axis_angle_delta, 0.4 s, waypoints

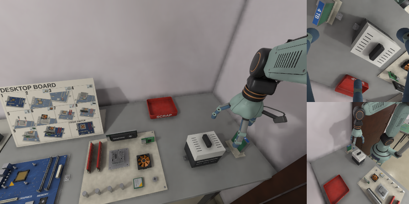R 292 -179 220, 0 0 -100, 1 100 0, 133, tips 0 -75 147, 65 37 147, -65 37 147. Base. Camera 60 188 633, 72 -19 -67, -25 -97 0

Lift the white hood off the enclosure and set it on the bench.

position: 1.5 6.6 -3.8; rotation: 0.01 0.02 -1.00 3.0; gripper: 10.3; thumb: 0.0 1.2 -0.1; index: -1.6 -0.9 -0.1; middle: 1.6 -0.9 -0.1
base: 0.0 0.0 0.0
